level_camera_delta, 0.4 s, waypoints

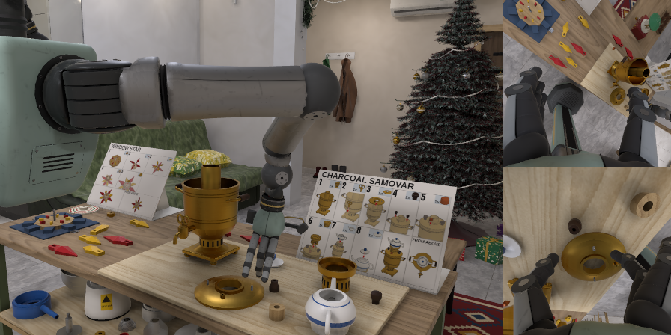R 35 443 1032, -12 99 1, -22 -2 -98, 81, tips 0 -54 145, 23 102 129, 0 44 146, -23 102 129. L -560 6 1259, 29 90 32, 95 -30 -1, 126, tips 0 76 145, 23 -74 147, 0 -74 147, -23 -74 147. Base. Camera 536, 0 19 98, 100 -1 0

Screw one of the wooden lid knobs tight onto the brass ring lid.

R516502507500458518470t500513500i500500500m500481501r500500500 L500500500 B500500500
